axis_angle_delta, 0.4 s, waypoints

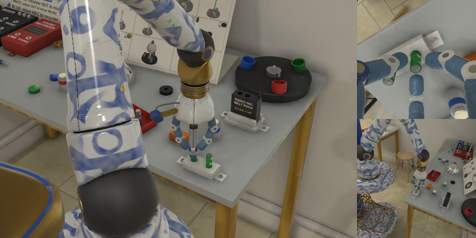R 431 14 839, -1 1 -100, 96 30 -1, 24, tips 0 -20 147, 17 10 146, -17 10 147. Base. Camera -333 -242 1507, 75 29 -59, 35 -94 -1

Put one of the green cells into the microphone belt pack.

position: 0.0 0.0 0.0; gripper: 0.0; thumb: 0.0 0.8 0.0; index: -0.6 -0.4 0.0; middle: 0.8 -0.5 0.0
base: 0.0 0.0 0.0
